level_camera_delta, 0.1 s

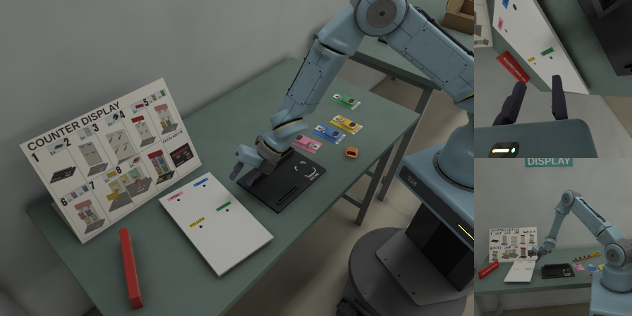R 34 744 667, -52 81 -26, 81 56 15, 45. Base. Camera 850, 0 70 71, 100 0 0

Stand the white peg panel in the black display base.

R496512498502484510500 B500500500
